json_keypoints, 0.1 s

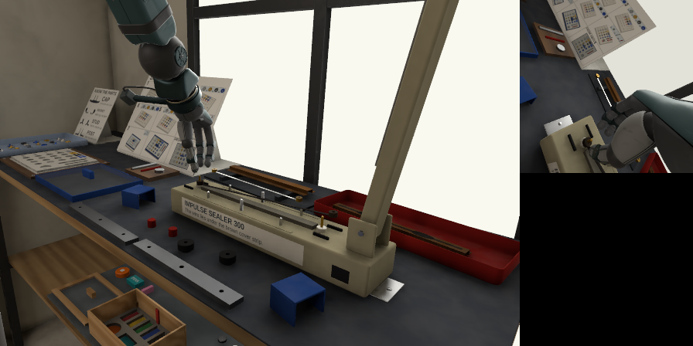R 239 -555 109, -9 -4 -99, 42 -91 0, 24, tips 15 27 124, 24 66 125, 6 66 125. Base. Camera -344 -83 310, 63 -72 -28, -74 -67 3
{"arm": {"points": [250.4, -550.4, 228.6, 230.2, -535.1, 109.3, 248.7, -575.4, 109.2], "thumb": [15.4, 26.9, 124.5], "index": [23.8, 66.2, 125.4], "middle": [6.0, 66.2, 124.7]}, "base": [0.0, 0.0, 0.000]}

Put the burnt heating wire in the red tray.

{"arm": {"points": [250.3, -550.5, 217.5, 230.2, -535.1, 98.1, 248.7, -575.7, 98.1], "thumb": [15.5, 27.0, 124.5], "index": [23.5, 66.5, 125.9]}, "base": [0.1, 0.0, 0.000]}
